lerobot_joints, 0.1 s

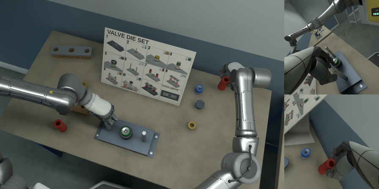R joints 68 59 -46 62 90 -67 -20, 806 -437 112, 0 0 -100, 85 53 0, 32, tips 14 25 134, 26 73 135, 7 73 135, -11 46 60. L joints 118 64 -103 132 129 -29 -25, 459 39 162, -1 -4 -100, 8 100 -4, 29, tips 15 -29 134, 26 -74 136, 6 -73 135, -11 -44 68. Torso joints 667. Base. Camera 174 -203 1157, 40 11 -91, 26 -97 -1
{"right_j1.pos": 67.8, "right_j2.pos": 59.1, "right_j3.pos": -46.0, "right_j4.pos": 61.6, "right_j5.pos": 90.2, "right_j6.pos": -67.1, "right_j7.pos": -19.8, "right_grip.pos": 31, "right_thumb_x.pos": 14.4, "right_thumb_y.pos": 25.2, "right_thumb_z.pos": 134.0, "right_index_x.pos": 25.8, "right_index_y.pos": 73.0, "right_index_z.pos": 135.5, "right_middle_x.pos": 7.3, "right_middle_y.pos": 73.1, "right_middle_z.pos": 135.4, "right_ring_x.pos": -11.0, "right_ring_y.pos": 46.2, "right_ring_z.pos": 59.9, "left_j1.pos": 118.0, "left_j2.pos": 64.0, "left_j3.pos": -102.9, "left_j4.pos": 132.4, "left_j5.pos": 129.1, "left_j6.pos": -28.7, "left_j7.pos": -25.4, "left_grip.pos": 28, "left_thumb_x.pos": 14.9, "left_thumb_y.pos": -28.5, "left_thumb_z.pos": 134.3, "left_index_x.pos": 25.6, "left_index_y.pos": -73.6, "left_index_z.pos": 135.8, "left_middle_x.pos": 6.3, "left_middle_y.pos": -73.2, "left_middle_z.pos": 135.4, "left_ring_x.pos": -11.1, "left_ring_y.pos": -43.7, "left_ring_z.pos": 68.3, "t1.pos": 666.8, "forward.pos": 0.0, "left.pos": 0.0, "turn_left.pos": 0.0}

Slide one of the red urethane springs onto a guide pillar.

{"right_j1.pos": 66.9, "right_j2.pos": 62.2, "right_j3.pos": -44.5, "right_j4.pos": 69.7, "right_j5.pos": 95.0, "right_j6.pos": -70.5, "right_j7.pos": -23.5, "right_grip.pos": 16, "right_thumb_x.pos": 13.5, "right_thumb_y.pos": 46.4, "right_thumb_z.pos": 128.8, "right_index_x.pos": 23.9, "right_index_y.pos": 61.2, "right_index_z.pos": 132.4, "right_middle_x.pos": 6.8, "right_middle_y.pos": 64.1, "right_middle_z.pos": 131.7, "right_ring_x.pos": -11.0, "right_ring_y.pos": 45.4, "right_ring_z.pos": 60.5, "left_j1.pos": 115.1, "left_j2.pos": 70.0, "left_j3.pos": -98.2, "left_j4.pos": 132.5, "left_j5.pos": 133.9, "left_j6.pos": -36.8, "left_j7.pos": -33.6, "left_grip.pos": 35, "left_thumb_x.pos": 13.9, "left_thumb_y.pos": -22.6, "left_thumb_z.pos": 134.4, "left_index_x.pos": 25.6, "left_index_y.pos": -78.3, "left_index_z.pos": 135.8, "left_middle_x.pos": 6.3, "left_middle_y.pos": -78.9, "left_middle_z.pos": 135.4, "left_ring_x.pos": -11.1, "left_ring_y.pos": -43.5, "left_ring_z.pos": 70.0, "t1.pos": 666.0, "forward.pos": 0.0, "left.pos": 0.1, "turn_left.pos": 0.0}
